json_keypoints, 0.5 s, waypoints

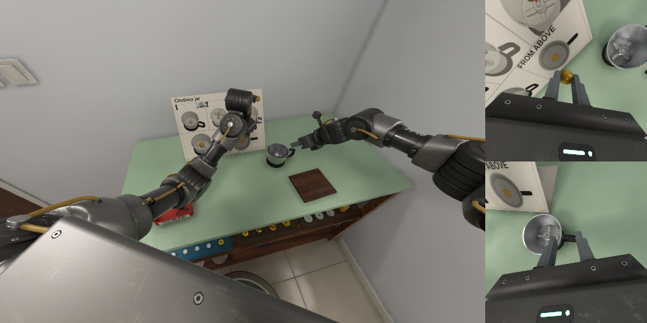R 719 -43 120, 39 52 -76, 76 -64 -5, 35. L 659 191 169, 40 5 -92, -42 -88 -23, 22. Base. Head 18 49. Camera 124 24 620, 62 20 -75, 31 -95 0
{"right": {"points": [671.9, -105.5, 211.1, 697.9, -24.9, 121.7, 740.1, -60.5, 119.0]}, "left": {"points": [611.1, 185.2, 278.5, 650.3, 172.4, 163.9, 668.0, 209.4, 173.5]}, "base": [0.0, 0.0, 0.000], "head": [0.314, 0.854]}

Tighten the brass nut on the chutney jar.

{"right": {"points": [699.7, -172.7, 143.2, 704.4, -67.0, 80.0, 757.0, -83.8, 80.1]}, "left": {"points": [664.6, 44.9, 241.0, 677.3, 30.2, 122.1, 689.1, 46.3, 123.1]}}
